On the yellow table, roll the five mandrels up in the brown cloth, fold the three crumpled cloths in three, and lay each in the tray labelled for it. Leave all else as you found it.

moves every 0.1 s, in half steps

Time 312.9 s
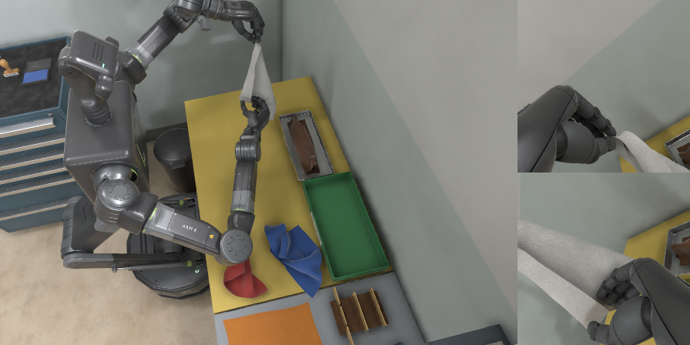C559 R478723454452503587586520547030t515524625i521569625m504569625r488569622l472571609e468729324 L488667465533594506408534481000t515460625i522448626m504449625r488453621l473452610e422677514

R487496518
hold
hold
hold
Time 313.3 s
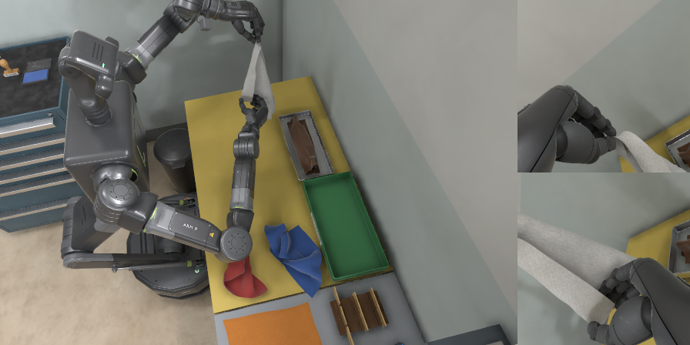C559 R477723456452503587586520547030t515524625i521569625m504569625r488569622l472571609e467731326 L488667465533594506408534481000t515460625i522448626m504449625r488453621l473452610e422677514

hold
hold
hold
R497498497
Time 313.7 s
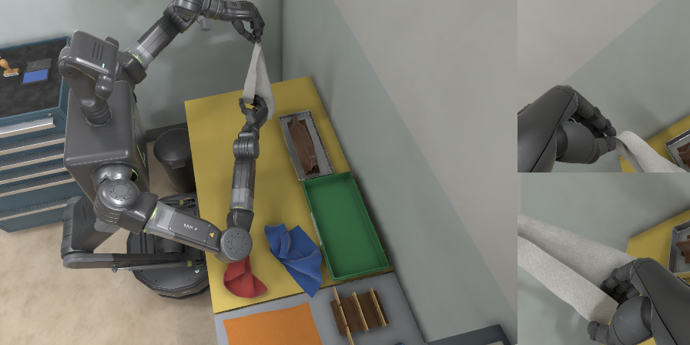C559 R477723456452503587586520547030t515524625i521569625m504569625r488569622l472571609e467731326 L488667465533594506408534481000t515460625i522448626m504449625r488453621l473452610e422677514

hold
hold
hold
hold
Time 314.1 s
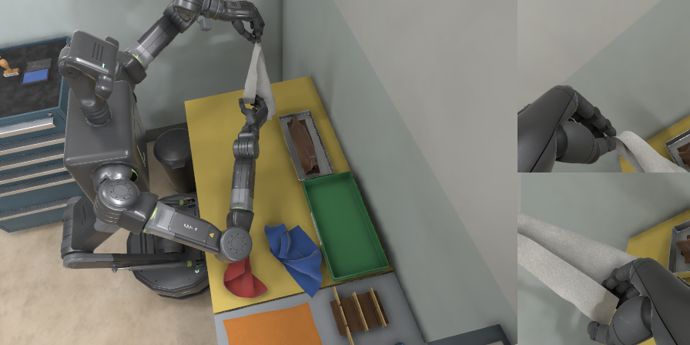C559 R477723456452503587586520547030t515524625i521569625m504569625r488569622l472571609e467731326 L488667465533594506408534481000t515460625i522448626m504449625r488453621l473452610e422677514

hold
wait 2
R499498496t500503500m500499500r500498500l500499500
R500498494t500507500i500496500m500495500r500494500l500495500
R500498494
